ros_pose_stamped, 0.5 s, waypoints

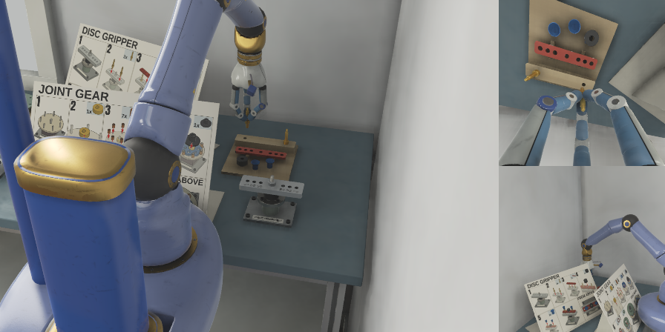R 596 -59 104, 0 0 -100, 23 97 0, 3, tips 0 -8 146, 9 5 147, -8 5 146. Base. Camera -718 -334 860, 81 16 -56, 21 -98 2
pose: {position: {x: 0.5960, y: -0.0590, z: 0.1041}, orientation: {x: -0.117, y: -0.993, z: -0.002, w: 0.000}}
gripper: {position: 0.0026}
thumb: {thumb_x: 0.0000, thumb_y: -0.0080, thumb_z: 0.1463}
index: {index_x: 0.0086, index_y: 0.0053, index_z: 0.1467}
middle: {middle_x: -0.0085, middle_y: 0.0051, middle_z: 0.1464}
base: {forward: 0.0000, left: 0.0000, turn_left: 0.000}

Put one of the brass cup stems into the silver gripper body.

pose: {position: {x: 0.5078, y: -0.1118, z: 0.1474}, orientation: {x: -0.172, y: -0.985, z: -0.004, w: 0.002}}
gripper: {position: 0.0000}
thumb: {thumb_x: 0.0000, thumb_y: 0.0045, thumb_z: 0.1393}
index: {index_x: -0.0080, index_y: -0.0048, index_z: 0.1357}
middle: {middle_x: 0.0070, middle_y: -0.0042, middle_z: 0.1359}
base: {forward: 0.0001, left: 0.0000, turn_left: 0.000}
